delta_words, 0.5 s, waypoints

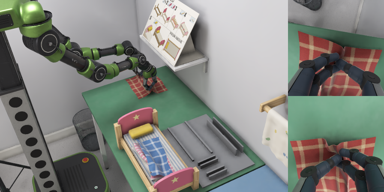R -58 1261 1723, -2 100 -1, -91 -2 -41, 0, tips 0 3 142, 12 15 144, -12 1 146. L -130 1260 1886, -2 100 -1, 88 2 48, 0, tips 0 8 142, 12 -2 144, -12 5 144. Base. Camera 1292, -5 61 79, 100 8 0

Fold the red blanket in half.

R left 1 up 10 near 1 tipaway 0 open 1t500516490i500493497m500482491 L left 2 up 10 near 2 ccw 1t500487494i500510495m500512493 B500500500
